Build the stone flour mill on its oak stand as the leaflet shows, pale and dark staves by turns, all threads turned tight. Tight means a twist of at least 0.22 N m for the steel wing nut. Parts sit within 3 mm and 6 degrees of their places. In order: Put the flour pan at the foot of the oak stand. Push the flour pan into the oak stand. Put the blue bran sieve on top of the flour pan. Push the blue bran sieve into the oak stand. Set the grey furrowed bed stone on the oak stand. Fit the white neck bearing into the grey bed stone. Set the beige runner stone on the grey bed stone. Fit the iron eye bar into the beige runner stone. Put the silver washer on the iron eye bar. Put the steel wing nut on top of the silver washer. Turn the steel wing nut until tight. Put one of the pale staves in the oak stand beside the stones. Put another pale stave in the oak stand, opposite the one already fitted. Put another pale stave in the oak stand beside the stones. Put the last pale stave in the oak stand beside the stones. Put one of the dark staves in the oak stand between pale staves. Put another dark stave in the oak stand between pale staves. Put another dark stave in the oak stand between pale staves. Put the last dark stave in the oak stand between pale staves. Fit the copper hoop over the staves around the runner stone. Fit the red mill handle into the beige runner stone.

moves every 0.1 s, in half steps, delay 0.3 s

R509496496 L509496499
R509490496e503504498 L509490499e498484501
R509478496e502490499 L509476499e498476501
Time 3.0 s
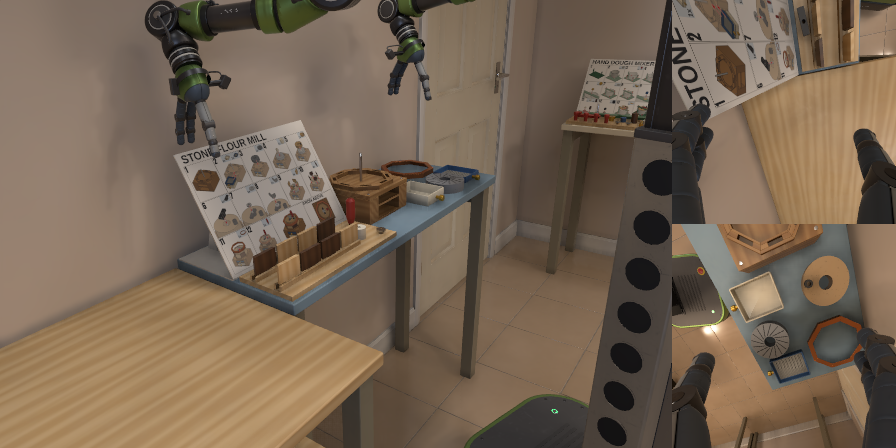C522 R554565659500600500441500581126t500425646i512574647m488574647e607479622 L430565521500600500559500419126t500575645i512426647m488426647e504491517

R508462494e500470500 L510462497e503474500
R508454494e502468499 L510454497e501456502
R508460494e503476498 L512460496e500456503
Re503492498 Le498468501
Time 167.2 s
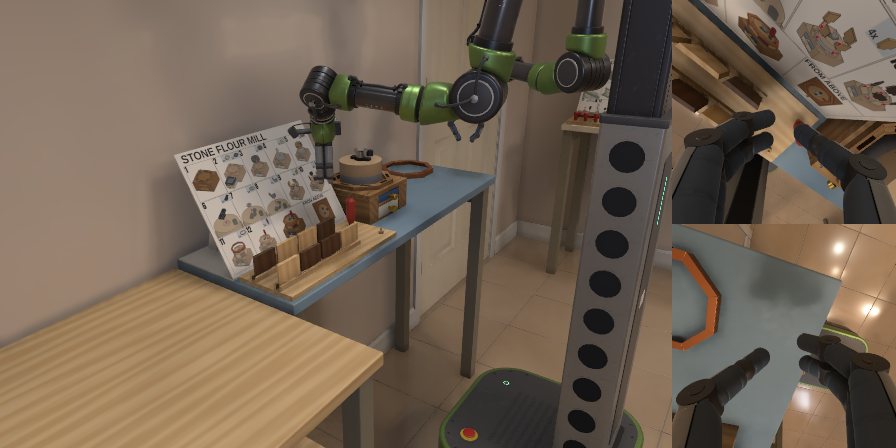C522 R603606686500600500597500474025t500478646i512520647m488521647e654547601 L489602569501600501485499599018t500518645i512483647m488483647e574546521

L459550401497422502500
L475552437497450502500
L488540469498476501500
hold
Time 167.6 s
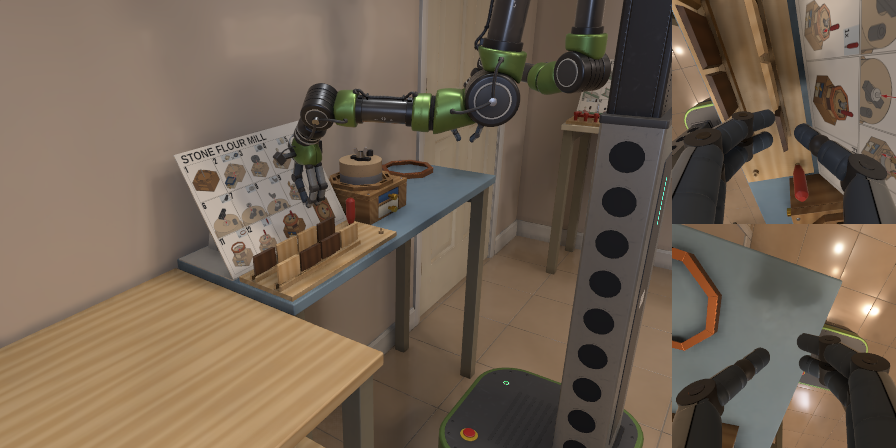C522 R603606686500600500597500474025t500478646i512520647m488521647e654547601 L480609547501600501431499573018t500518646i512483647m488483647e577546518

hold
hold
L502500499
hold
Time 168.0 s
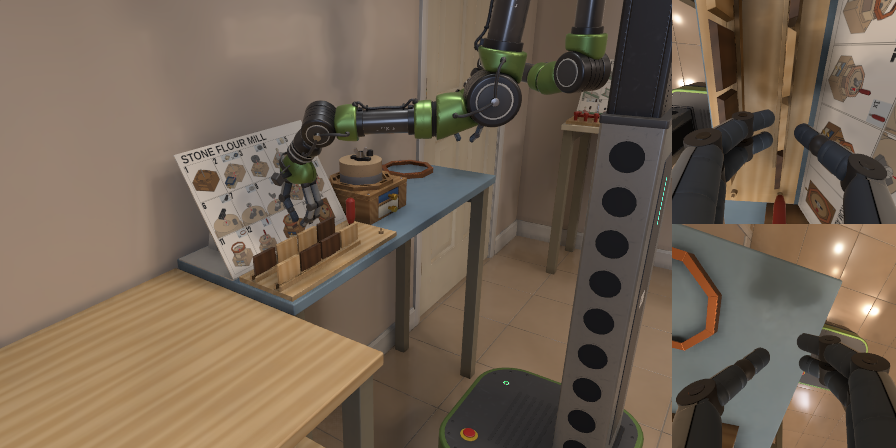C522 R603606686500600500597500474025t500478646i512520647m488521647e654547601 L477615541500600501421500561018t500518646i512483647m488483647e576546518

L502510499
L503528500497498500500
L504542502
L504548502
L503540500t500495500i500505500m500505500
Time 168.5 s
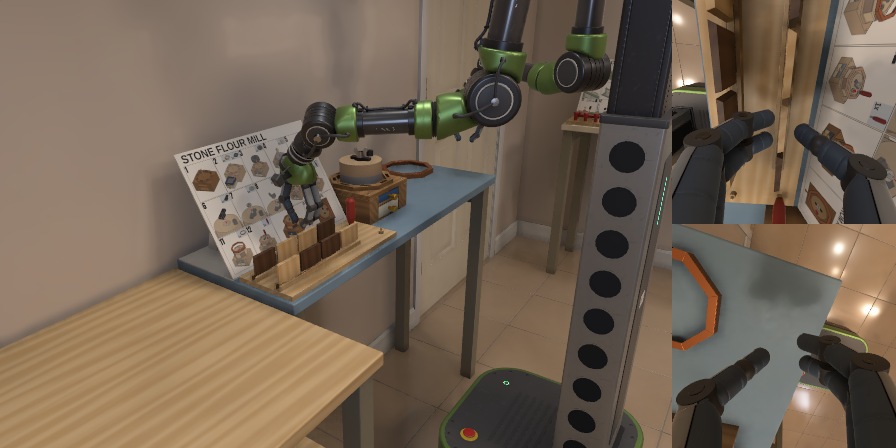C522 R603606686500600501597500474025t500478646i512520647m488521647e654547601 L477616541500600501421500561018t500518646i512483647m488483647e576546518

hold
Lt500495500i500505500m500506500
Lt500495500i500505500m500506500
L502500499t500495500i500505500m500506500
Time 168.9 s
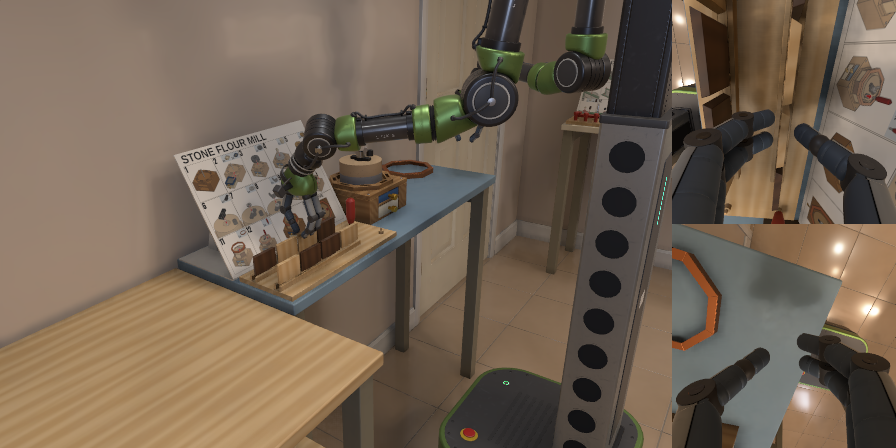C522 R603606686500600500597500474025t500478646i512520647m488521647e654547601 L478624542501600499420501560014t500516646i512485647m488485647e574546519

Lt500499500i500506500m500506500
Lt500497498i500502498m500503498
Lt500493496i500504497m500505497
Lt500488495i500506497m500506496
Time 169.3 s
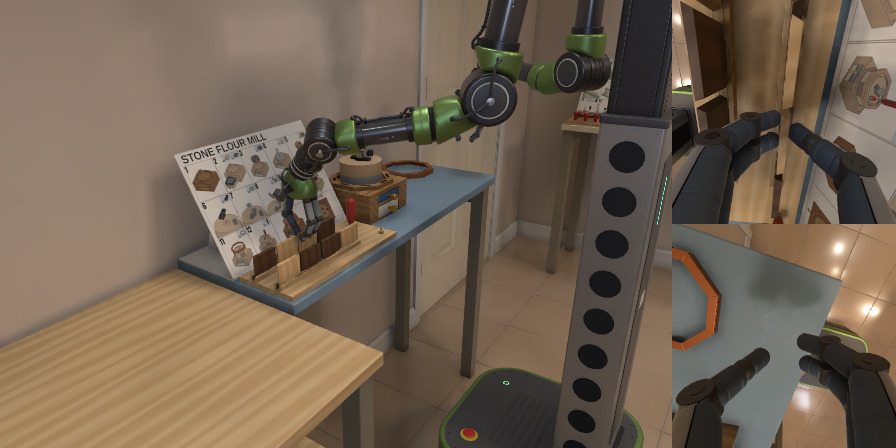C522 R603606686500600501597500474025t500478646i512520647m488521647e654546601 L478624542500600499420501560005t500512646i512490647m488490648e574546519

Lt500490496m500507497
L500484500
L502458499m500508497
L502428499i500507497
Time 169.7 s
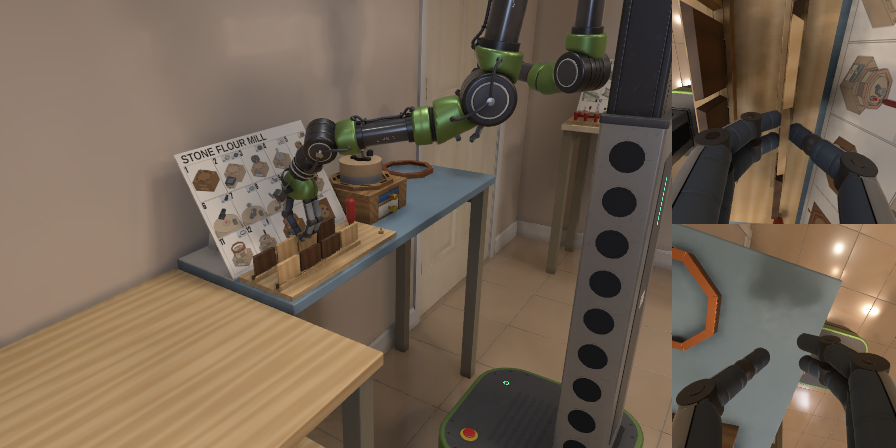C522 R603606686500600500597500474025t500478646i512520647m488521647e654547601 L478624542500600499420501560004t500511645i512490646m488490647e574546519

L503402500
L509398523500516500500
L522412563502544499500
L535434601503572498500
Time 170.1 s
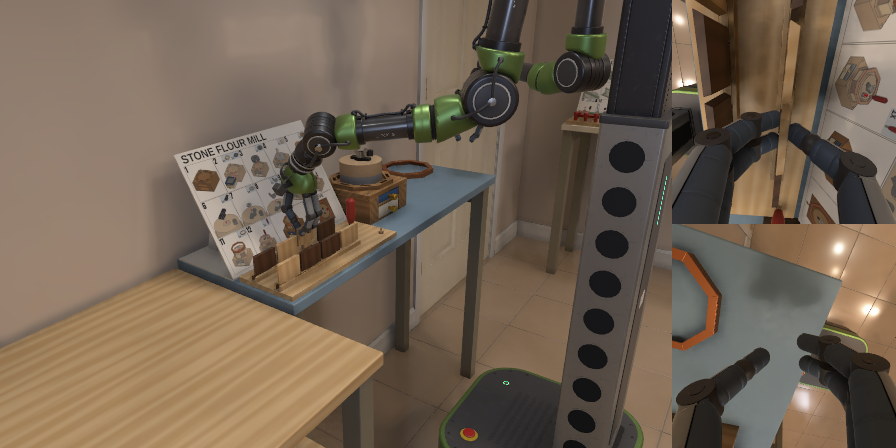C522 R603606686500600501597500474025t500478646i512520647m488521647e654547601 L478617542500600499420500560003t500510645i512490647m488490647e576546518

L543452626505590497500
L547462638505598497500
L549466644508602497500
L549466644508602497500
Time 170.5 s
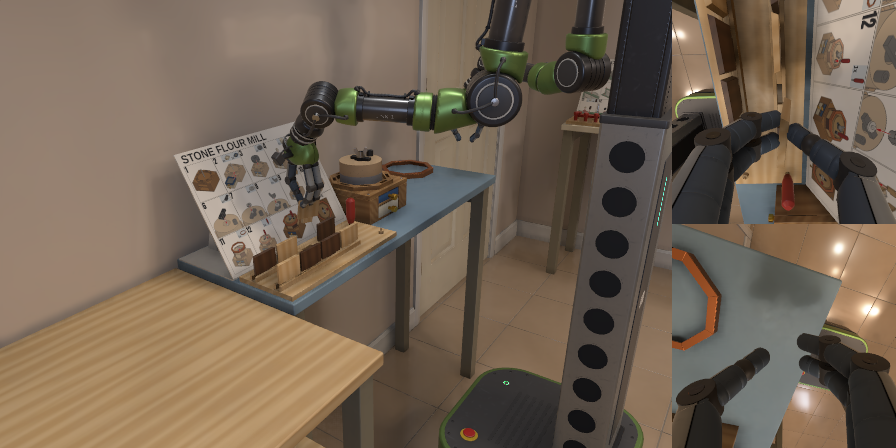C522 R603606686500600501597500474025t500478646i512520647m488521647e654547601 L481604552500600500437500578003t500511645i512490646m488490647e575546519

L550468643509602499500
L550468643509602499500
L552468645510602497500
L547478636509596499500
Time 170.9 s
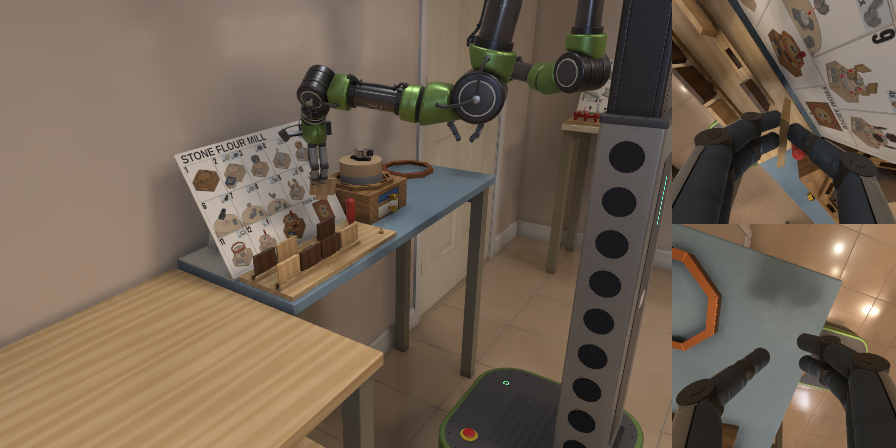C522 R603606686500600501597500474025t500478646i512520647m488521647e654547601 L488598575502600502489499599003t500511645i512490646m488490647e568545525

L541500620509584499500
L530524587507562500500
L519544550506536498500
L508544519504516499500
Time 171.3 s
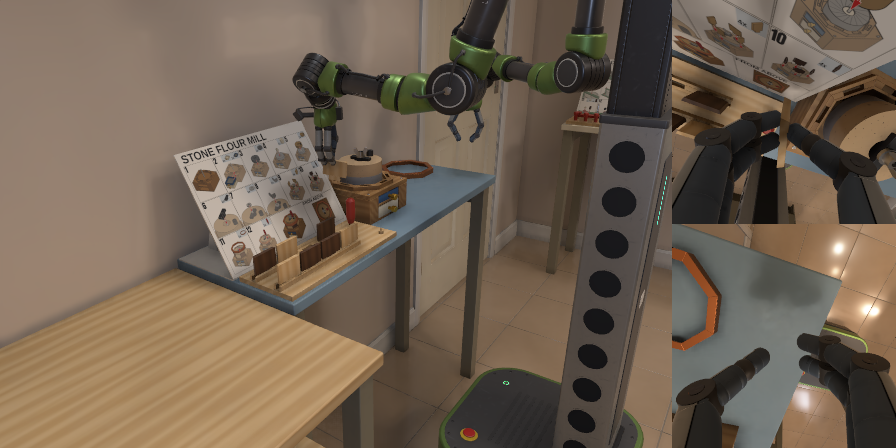C522 R603606686500600501597500474025t500478646i512520647m488521647e654547601 L496594598504600504543495590003t500511645i512490646m488490647e558541535

L504530502
hold
hold
L502502499
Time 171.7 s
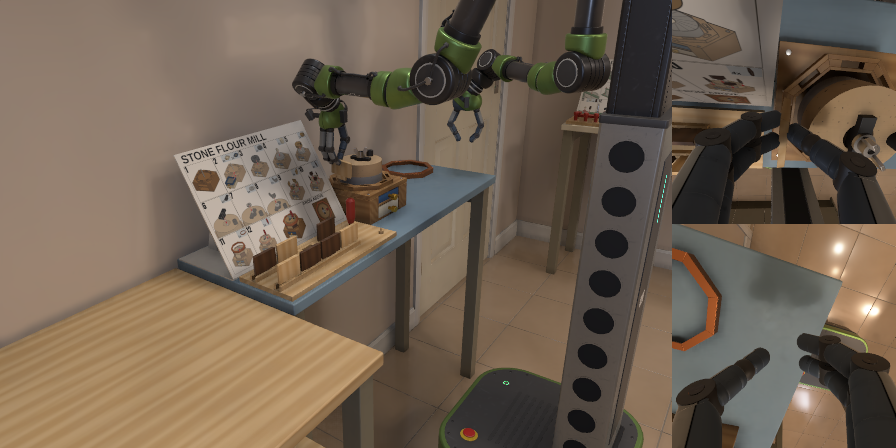C522 R603606686500600500597500474025t500478646i512520647m488521647e654547601 L499600607506600506561492578003t500511645i512490646m488490647e555539539

hold
hold
L503502505494500499500
L504506509490500497500
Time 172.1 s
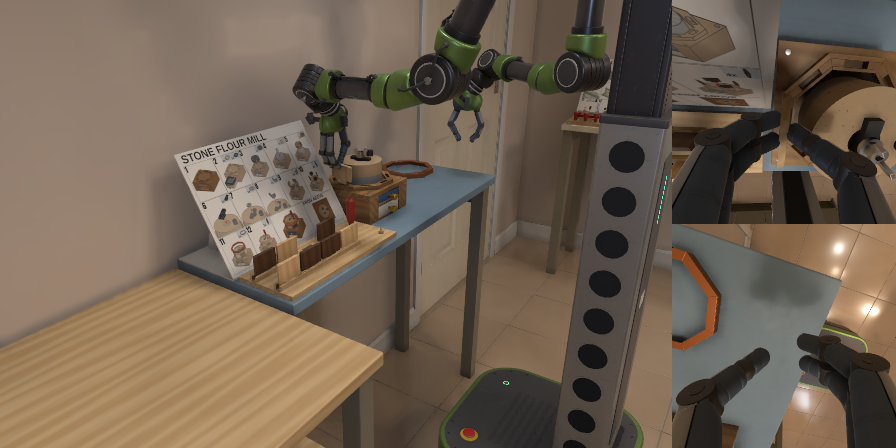C522 R603606686500600500597500474025t500478646i512520647m488521647e654547601 L499601607506600506562492578003t500511645i512490646m488490647e555539539

L504508509
L503510505493500497500
L503512500
L503512498
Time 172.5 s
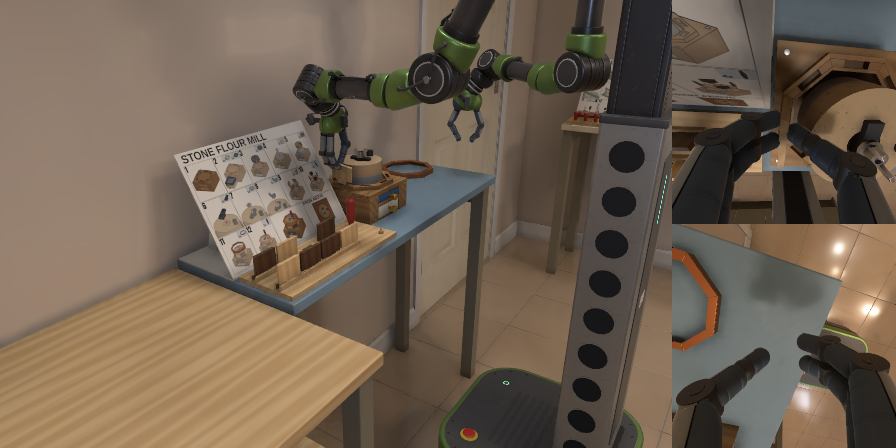C522 R603606686500600501597500474025t500478646i512520647m488521647e654546601 L499602608507600503561494579003t500510645i512490646m488490647e553537541

L505512497
hold
hold
hold
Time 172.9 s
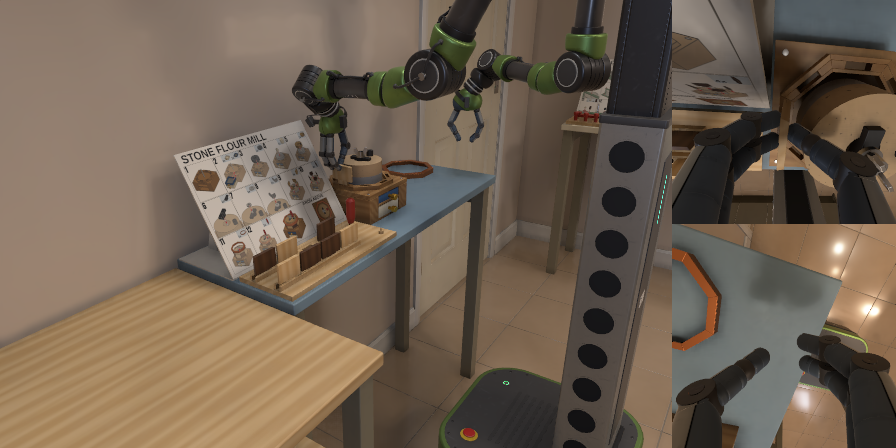C522 R603606686500600500597500474025t500478646i512520647m488521647e654547601 L499604609507600501561495579003t500510645i512490646m488490647e552537542

L500492497
L500484497
L500482497
hold
hold
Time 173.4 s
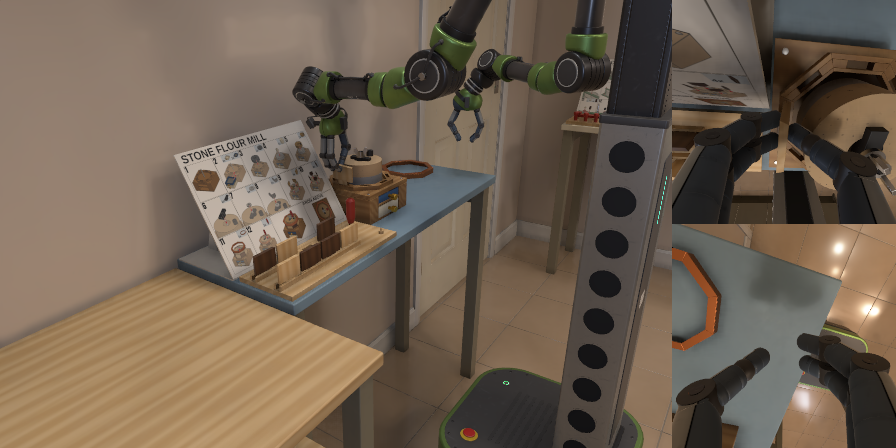C522 R603606686500600500597500474025t500478646i512520647m488521647e654547601 L499604609507600501561495579003t500510645i512490646m488490647e553537542

hold
hold
L503504498
L505510497499502498500t500493497i500508497m500509496
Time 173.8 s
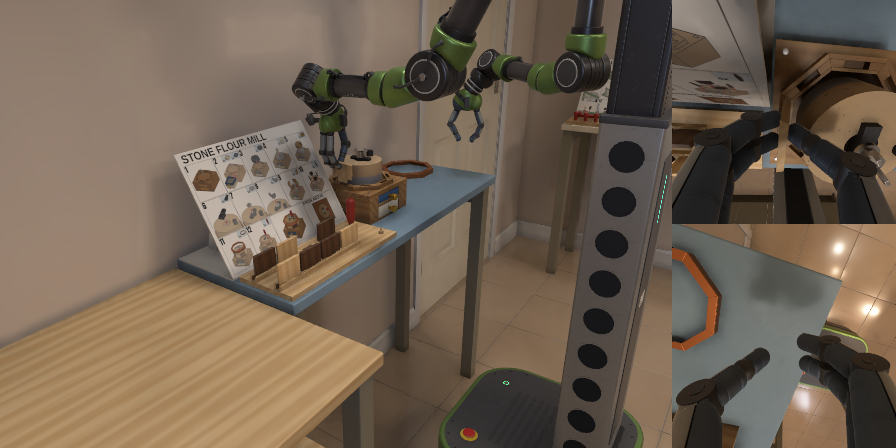C522 R603606686500600500597500474025t500478646i512520647m488521647e654547601 L499602608507600501561495579003t500510645i512490646m488490647e553537542

L505514497
L503514498
hold
hold
hold
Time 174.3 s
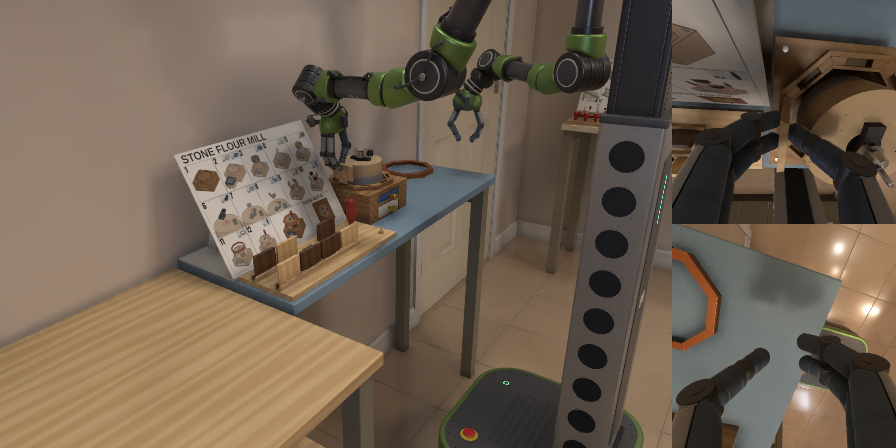C522 R603606686500600500597500474025t500478646i512520647m488521647e654547601 L500603608508600500562495578003t500511645i512490646m488491646e553537542

hold
hold
hold
hold
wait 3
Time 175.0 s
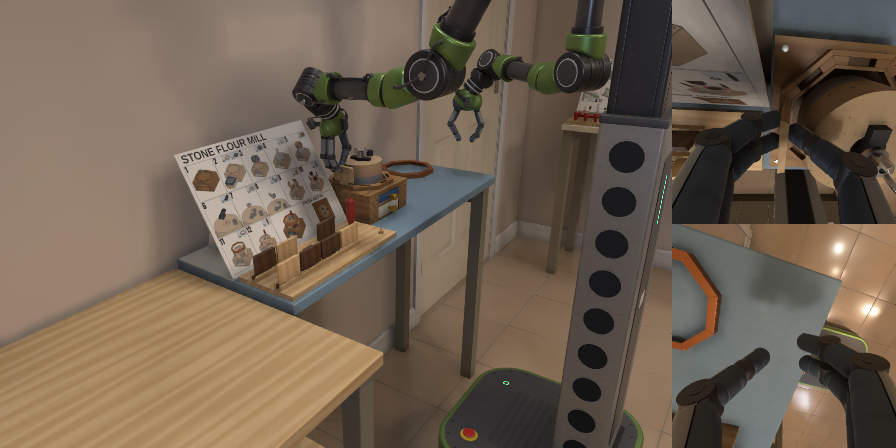C522 R603606686500600500597500474025t500478646i512520647m488521647e654547601 L500604608508600500562495578003t500511645i512490646m488491646e552537542

L500500497t500495498i500505498m500505498
L499500496t500499500i500501500m500501500
L499498496t500501500i500499500m500499500
L499496496t500502500i500498500m500498500
L500494497t500502500i500498500m500498500
L501492502
L502486506i500498500m500498500
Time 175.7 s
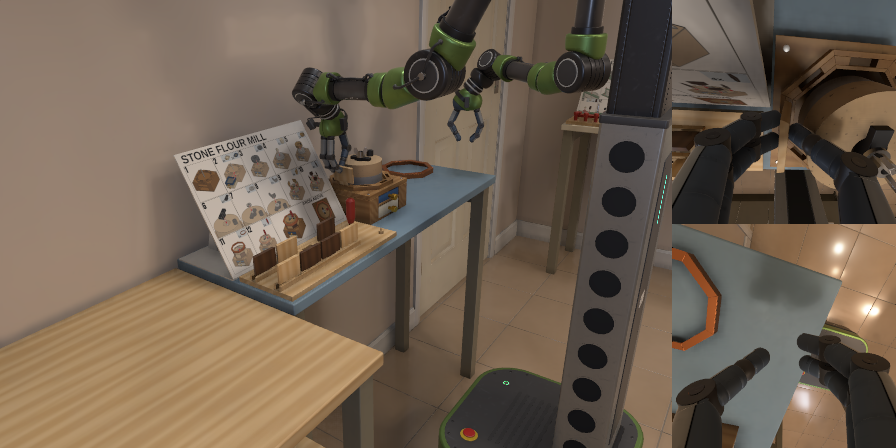C522 R603606686500600500597500474025t500478646i512520647m488521647e654547601 L500604608508600500562495578006t500512645i512489647m488489647e552537542

L503476510
L502458503500494500500t500501500
L504448488500484500500t500504500i500496500m500496500
L504464443498456501500t500504500m500496500
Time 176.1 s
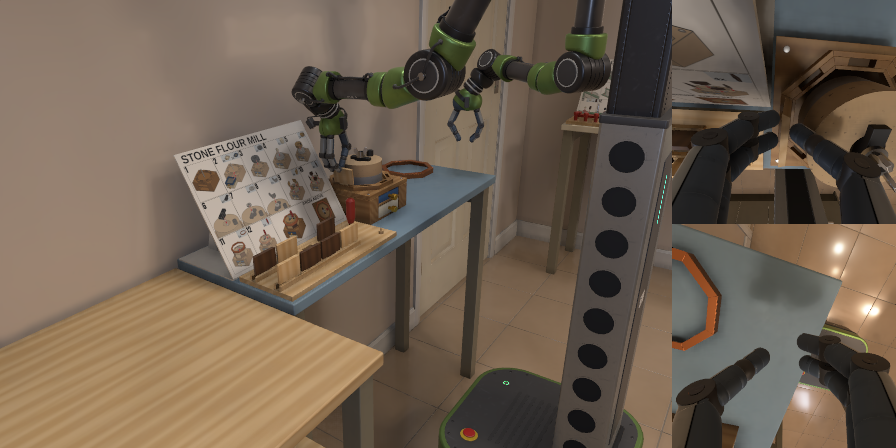C522 R603606686500600500597500474025t500478646i512520647m488521647e654547601 L500603609508600500562495578010t500514645i512487647m488487647e552537542

L506494398495428503500
L509520364493408505500
L508530349493398505500t500501500
L509534347495396506500
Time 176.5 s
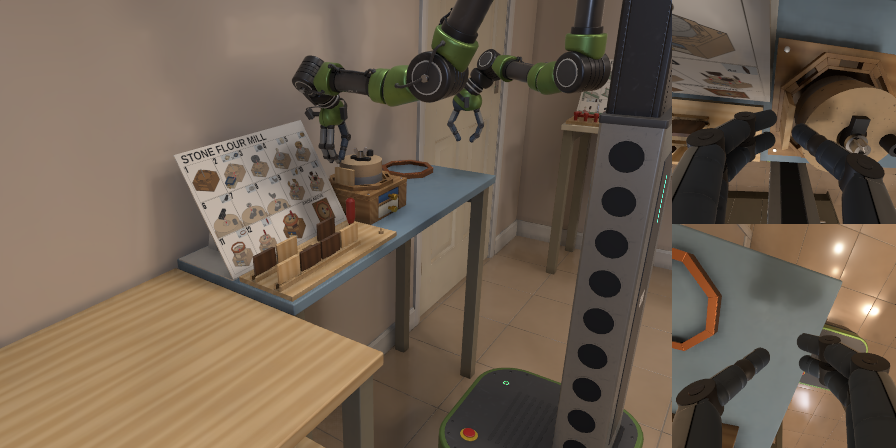C522 R603606686500600500597500474025t500478646i512520647m488521647e654547601 L500597605508600501551495586017t500517645i512484647m488484647e558541536

L507536348495394506500
L508536349495394506500
L508536349496394505500
L508538349496396505500
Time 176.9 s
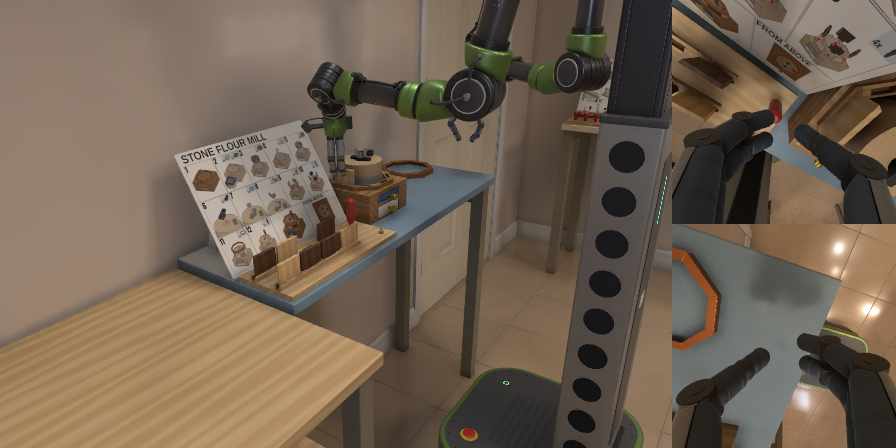C522 R603606685500600501597500474025t500478646i512520647m488521647e654547601 L501601581505600501497499600019t500518645i512483647m488483647e577546521

L507540358496402505500
L506546391496426505500
L503550429498452504500
L503540466
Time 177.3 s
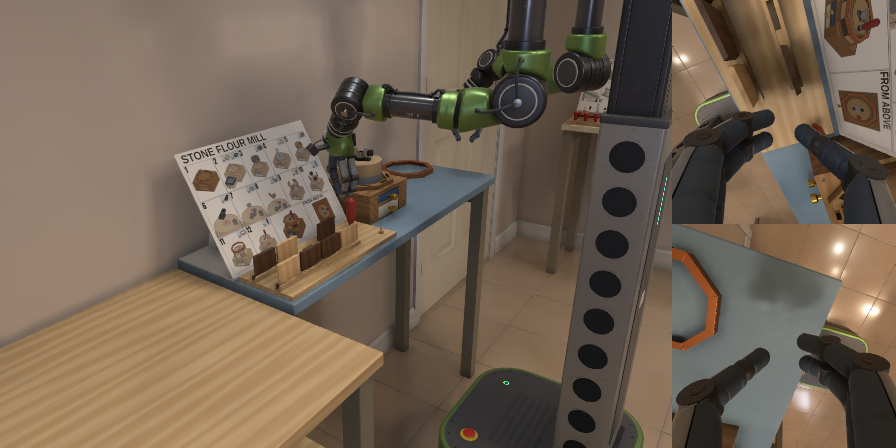C522 R603606686500600500597500474025t500478646i512520647m488521647e654547601 L502608557502600501441500581019t500519645i512483647m488483647e595546514

L501524484
L501510494498498501500
hold
hold
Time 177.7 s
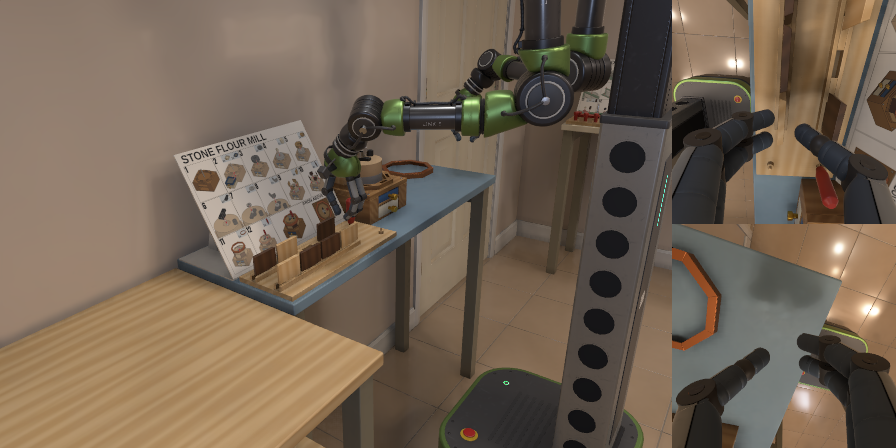C522 R603606686500600500597500474025t500478646i512520647m488521647e654547602 L502615545500600501421499562019t500519645i512483647m488483647e599546514

hold
hold
hold
L501518502500498500500
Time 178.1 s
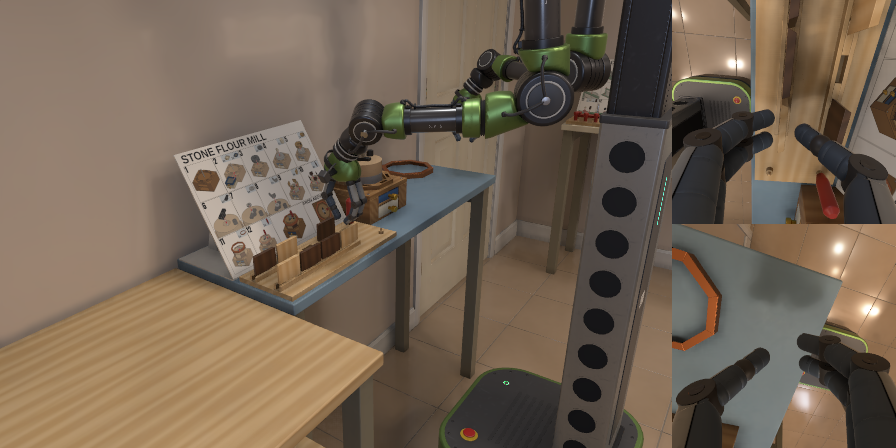C522 R603606686500600500597500474025t500478646i512520647m488521647e654547601 L502615545500600501421500561019t500519645i512483647m488483647e599546514

L502536503498496501500
L504550502
L503548500500496500500t500496500i500505500m500504500
L502532499500498500500t500495500m500505500
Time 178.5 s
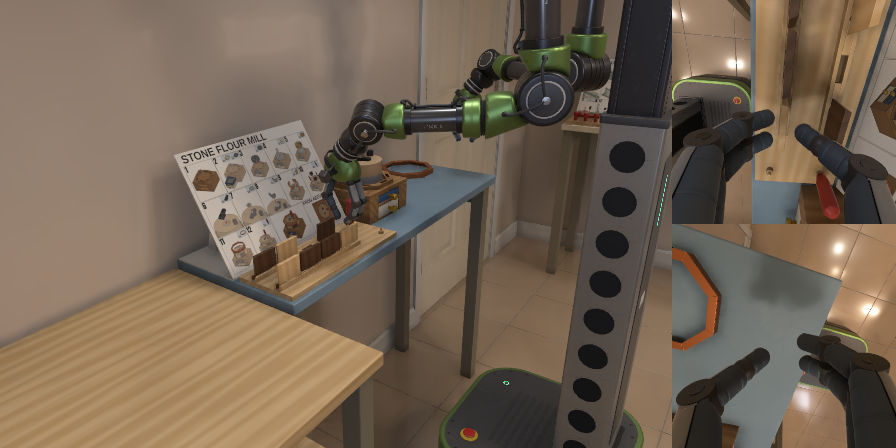C522 R603606686500600500597500474025t500478646i512520647m488521647e654547602 L502617545500600500421500561019t500519645i512483647m488483647e599546514

L500516497i500506500m500505500
Lt500495500i500506500m500505500
Lt500495500i500506500m500505500
Lt500495500i500506500m500506500
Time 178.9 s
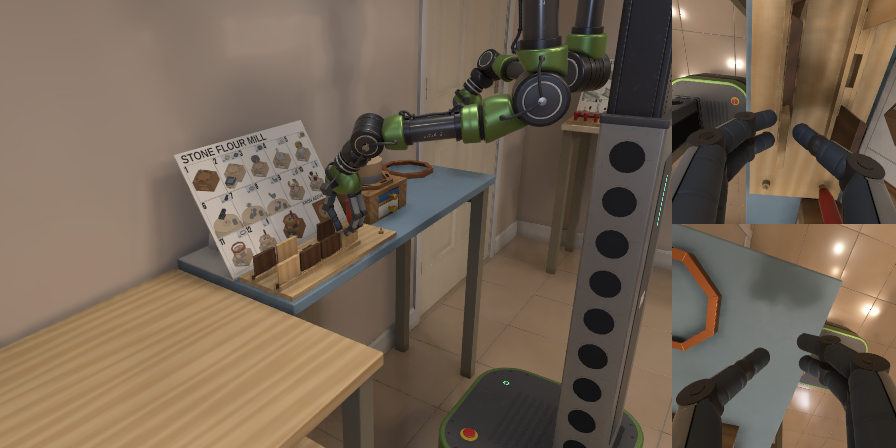C522 R603606686500600500597500474025t500478646i512520647m488521647e654547601 L502624545500600500420500560011t500515645i512487647m488486647e597546514

Lt500498499i500502499m500502499
L502500499t500495497i500505497m500504497
Lt500491495i500507496m500506496
Lt500490496m500507497
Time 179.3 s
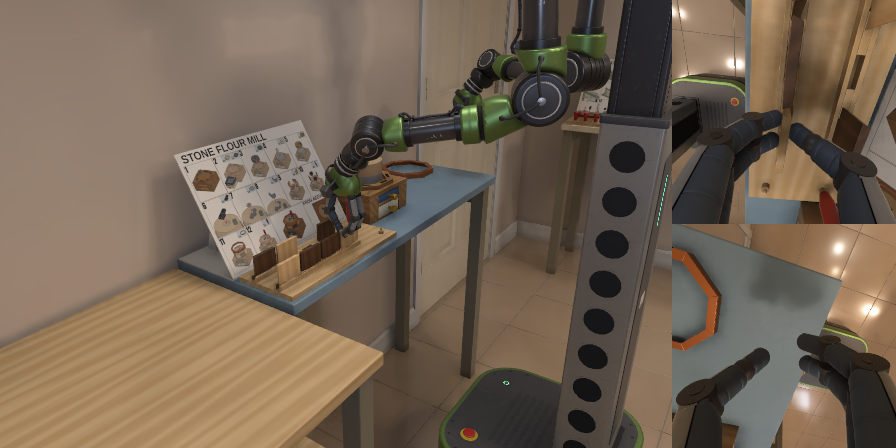C522 R603606686500600500597500474025t500478646i512520647m488521647e654547601 L502624545500600500420500560005t500512646i512491648m488490648e597546514

L502494499i500507497
L502470499
L502442499i500508497
L503410500500502500500
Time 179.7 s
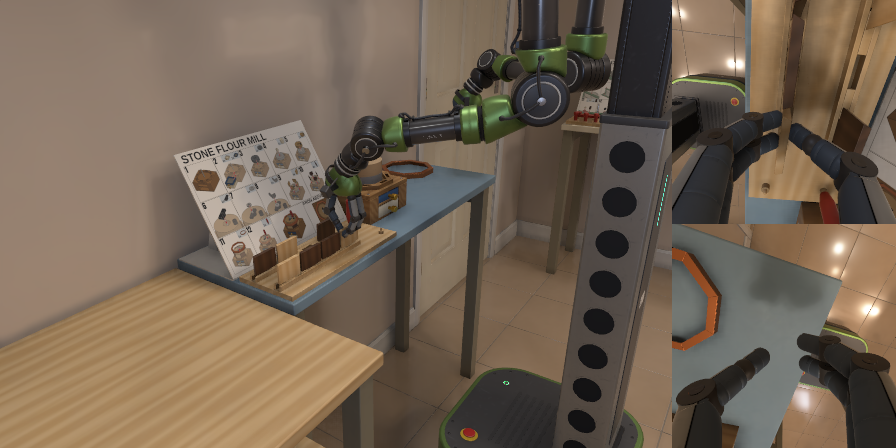C522 R603606686500600500597500474025t500478646i512520647m488521647e654547602 L502624545500600500420500560004t500511645i512491647m488490646e597546514

L506392505500512500500
L519396523499544498500
L534410544499582498500
L544428562497614500500
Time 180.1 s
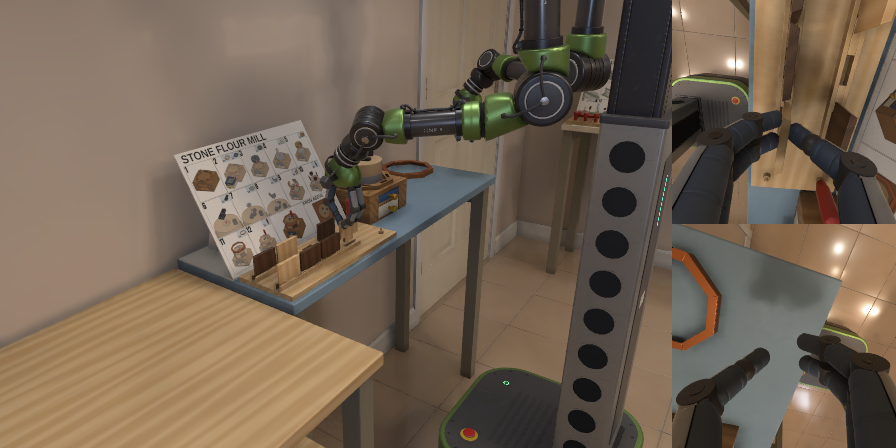C522 R603606686500600500597500474025t500478646i512520647m488521647e654547601 L502615545499600500420500560003t500511645i512491647m488490646e600545513

L551436572498632501500
L552442576498640501500
L554444577499642498500
L551448579499642498500
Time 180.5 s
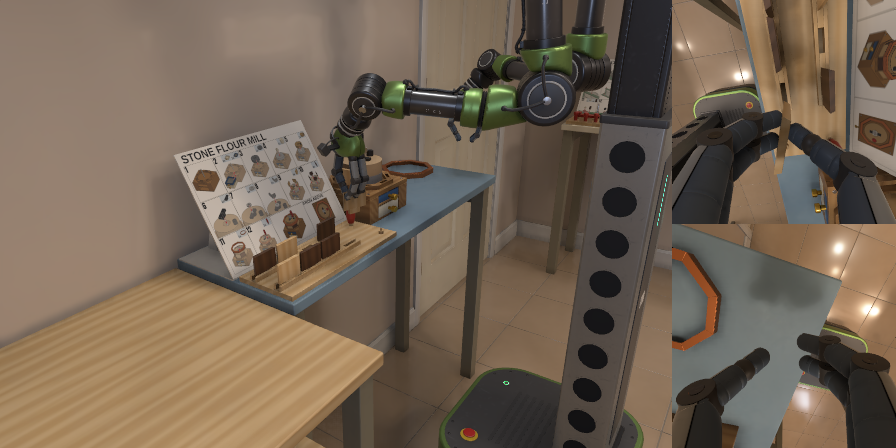C522 R603606686500600500597500474025t500478646i512520647m488521647e654547602 L508600552499600498453501588003t500511645i512491647m488490646e598546513

L551454582499642498500
L550462587501638509500
L551470592507634520500
L548480596516630536500
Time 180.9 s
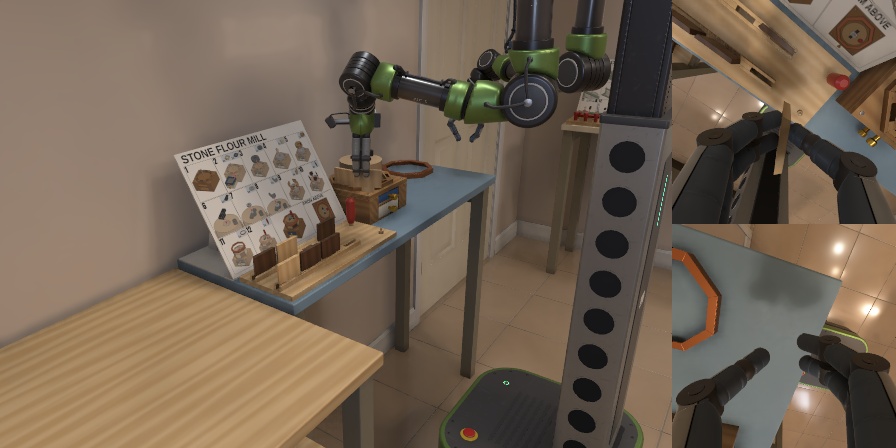C522 R603606686500600501597500474025t500478646i512520647m488521647e654547602 L516591565497600498530503595003t500511645i512491647m488490646e589546515

L548488598521626547500
L544494596518626553500
L539498590512624558500
L534500582504624561500
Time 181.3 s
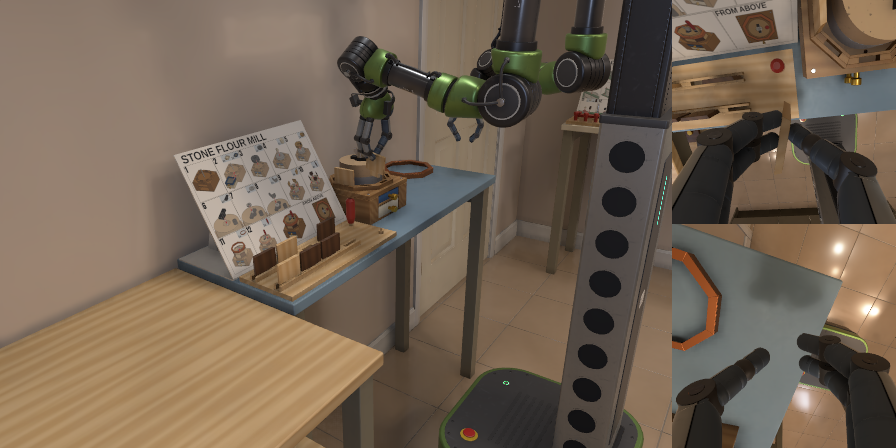C522 R603606686500600500597500474025t500478646i512520647m488521647e654547601 L523587580485599508587510549003t500511645i512491647m488490646e585547517

L529500575498622560500
L527500569490622559500
L525498566483622556500
L524498564474622553500
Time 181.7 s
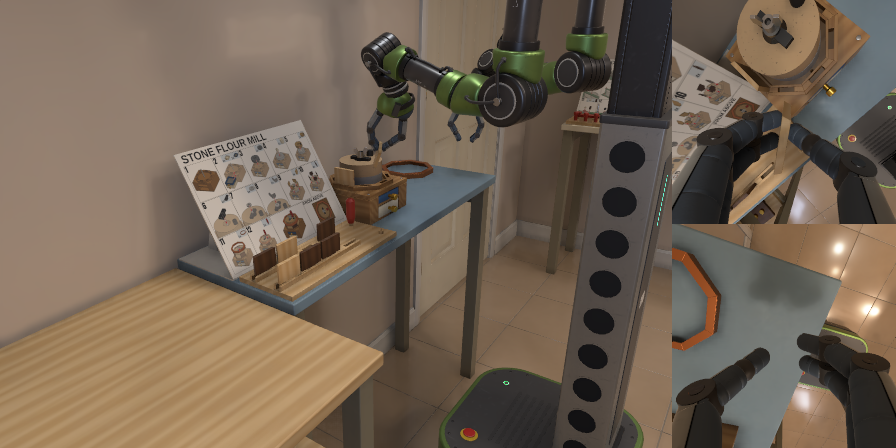C522 R603606686500600500597500474025t500478646i512520647m488521647e654547601 L528586596467589531591539485003t500511645i512491647m488490646e586547517

L522498563466622549500
L521498564457620543500
L522498565449620539500
L522498573442620532500
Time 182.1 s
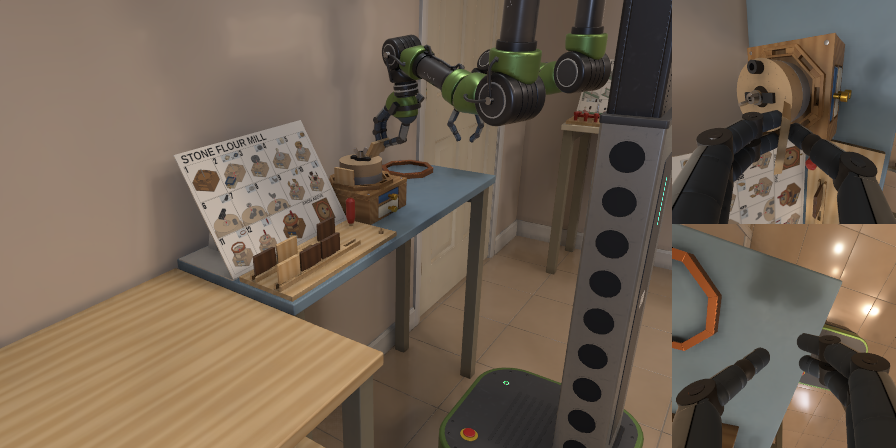C522 R603606686500600500597500474025t500478646i512520647m488521647e654547601 L532586607467582546545557431003t500511645i512491647m488490646e583546521

L521498581433616523500
L513504591424606510500
L503510601418590499500
L488528590428556492500
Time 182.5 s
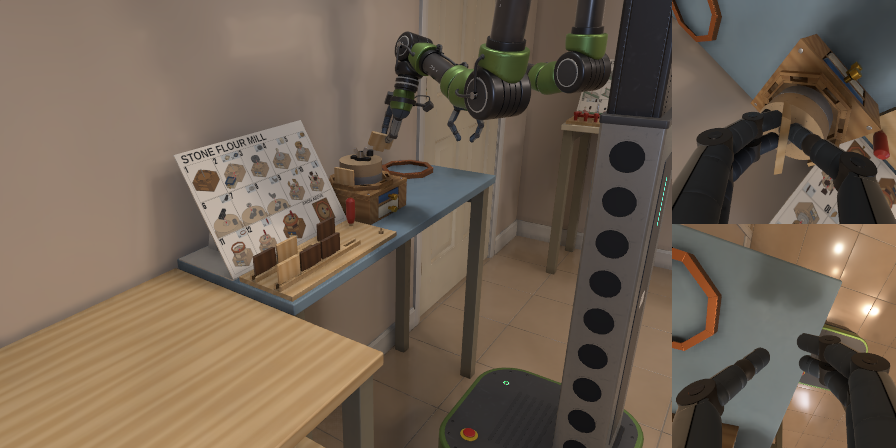C522 R603606686500600501597500474025t500478646i512520647m488521647e654547601 L535587619479589540477535409003t500511645i512491647m488490646e579545535

L472546571445522488500
L467562543464498491500
L476566517481492494500
L488558501
